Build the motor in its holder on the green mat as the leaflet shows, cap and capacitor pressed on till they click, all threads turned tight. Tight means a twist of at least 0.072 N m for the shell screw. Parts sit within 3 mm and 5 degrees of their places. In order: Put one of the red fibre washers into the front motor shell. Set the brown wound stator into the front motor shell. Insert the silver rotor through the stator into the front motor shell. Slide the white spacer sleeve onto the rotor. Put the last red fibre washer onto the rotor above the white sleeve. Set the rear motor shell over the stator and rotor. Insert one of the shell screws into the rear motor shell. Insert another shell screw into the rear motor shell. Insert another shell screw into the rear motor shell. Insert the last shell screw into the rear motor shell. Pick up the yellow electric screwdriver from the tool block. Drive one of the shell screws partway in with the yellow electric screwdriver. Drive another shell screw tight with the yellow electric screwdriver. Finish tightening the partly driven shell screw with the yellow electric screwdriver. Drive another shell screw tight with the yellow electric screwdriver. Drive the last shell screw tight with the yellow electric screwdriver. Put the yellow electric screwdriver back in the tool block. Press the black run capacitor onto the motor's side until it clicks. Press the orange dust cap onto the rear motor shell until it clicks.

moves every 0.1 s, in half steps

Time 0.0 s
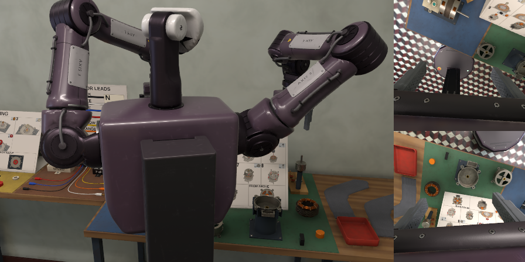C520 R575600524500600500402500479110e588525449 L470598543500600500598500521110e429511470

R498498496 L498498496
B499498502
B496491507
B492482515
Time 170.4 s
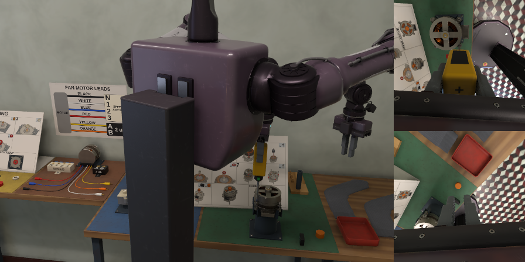C520 R629624531500600500559500419015e619527462 L554625524500600500478500402043e498524562

L496498499501488502500
L496498499501494502500
hold
hold
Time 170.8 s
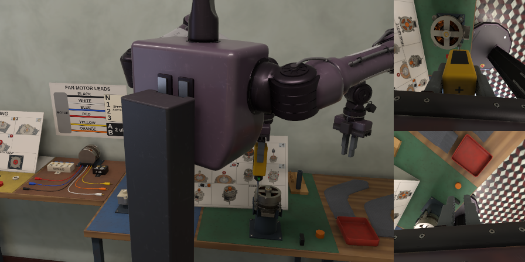C520 R629624531500600500559500419015e619527462 L554625524500600500483500401043e498524562

L496476499
L499452498e494472493
L524440496500504500500e507466481
L549446491500510500500e527472470
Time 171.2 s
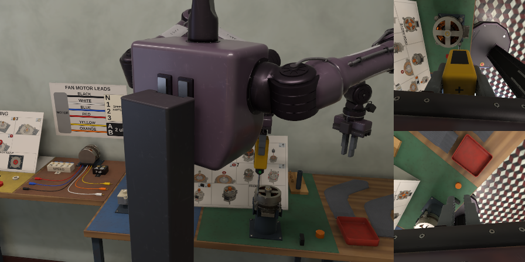C520 R629624531500600500559500419015e619527462 L556617524500600500482500402043e498520560

L574468489500516500500e549486460
L583494486502518499500e560502455
L560516490502512499500e547514467
L528526495499506498500e528518482
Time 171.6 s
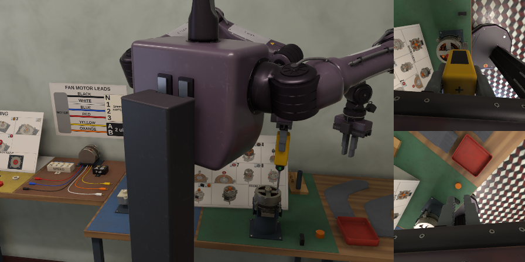C520 R629625531500600500559500419015e619527462 L572615521499600500471500404043e509519551

L504516501
L494502502
hold
hold
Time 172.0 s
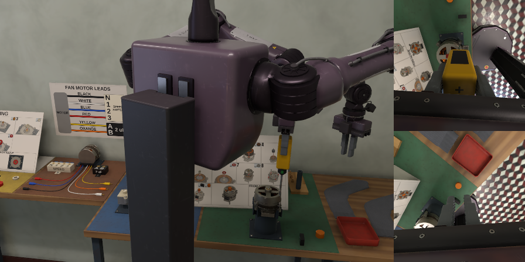C520 R628624531500600500559500419015e619527462 L572617522500600500470500404043e510520551

L499514496
L499528496
L497526497
L496516499
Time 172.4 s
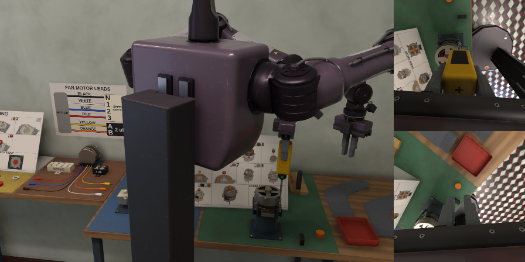C520 R629625531500600500559500419015e619527462 L573622521499600500470500404043e511523551

L496512499
L496510499
hold
L496508499
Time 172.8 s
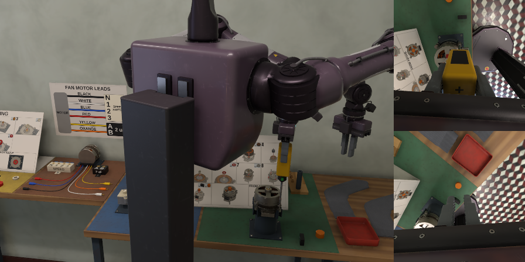C520 R629624531500600500559500419015e619527462 L573624521500600500471500404043e512524551

L496508499500500500500
hold
hold
hold
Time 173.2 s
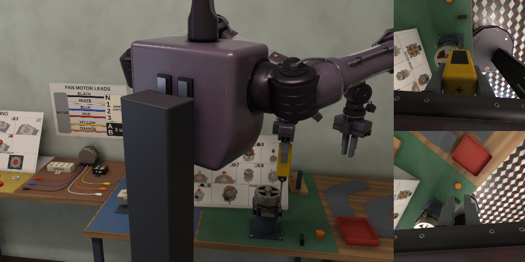C520 R629624531500600500559500419015e619527462 L573624521500600500471500404043e512524551

hold
L496508499
hold
hold
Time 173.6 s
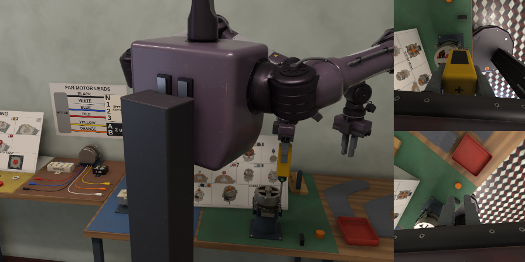C520 R629624531500600500559500419015e619527462 L573624521500600500471500404043e512524551

hold
L496508499
hold
hold
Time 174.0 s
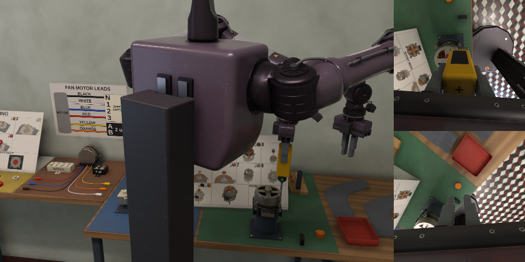C520 R629624531500600500559500419015e619527462 L573624521500600500471500404043e512524551

hold
L496508499
hold
L494508500
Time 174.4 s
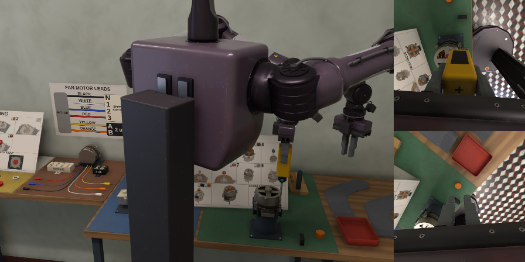C520 R629624531500600500559500419015e619527462 L573624521500600500471500404043e512524551

hold
hold
hold
L496508499
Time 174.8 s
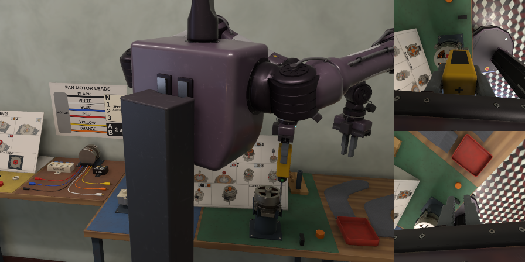C520 R629624531500600500559500419015e619527462 L573624521500600500471500404043e512525551

hold
hold
hold
L496508499
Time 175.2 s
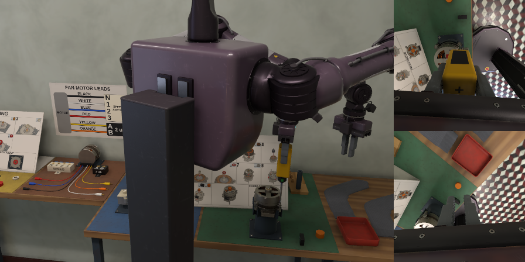C520 R629624531500600500559500419015e619527462 L573624521500600500471500404043e512525551

hold
hold
hold
hold
